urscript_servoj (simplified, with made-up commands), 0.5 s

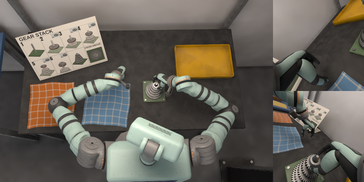R joints 45 49 -34 127 84 -86 70, 428 -80 131, -17 29 -94, 87 50 0, 20, tips 13 16 104, 14 62 106, 6 36 56. L joints 60 51 -58 114 64 -82 85, 505 101 70, -3 -9 -100, -97 26 1, 29, tips 13 -10 105, 13 -68 105, 5 -36 62. Torso joints 226. Base. Camera 43 64 1399, 27 -3 -96, -3 -100 2
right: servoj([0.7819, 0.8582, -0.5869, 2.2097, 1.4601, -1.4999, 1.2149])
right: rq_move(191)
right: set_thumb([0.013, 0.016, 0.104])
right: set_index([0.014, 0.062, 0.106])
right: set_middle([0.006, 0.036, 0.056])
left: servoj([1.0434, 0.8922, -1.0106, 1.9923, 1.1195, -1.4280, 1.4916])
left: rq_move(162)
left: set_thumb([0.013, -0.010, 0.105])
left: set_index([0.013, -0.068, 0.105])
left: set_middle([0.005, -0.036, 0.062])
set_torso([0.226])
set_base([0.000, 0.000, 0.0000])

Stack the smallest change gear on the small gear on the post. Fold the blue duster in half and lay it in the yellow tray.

right: servoj([0.7854, 0.8603, -0.5858, 2.2128, 1.4626, -1.5019, 1.2195])
right: rq_move(160)
right: set_thumb([0.013, 0.009, 0.104])
right: set_index([0.012, 0.069, 0.105])
right: set_middle([0.006, 0.036, 0.062])
left: servoj([1.0439, 0.8919, -1.0105, 1.9937, 1.1193, -1.4296, 1.4934])
left: set_index([0.012, -0.069, 0.105])
set_base([0.000, 0.000, -0.0001])
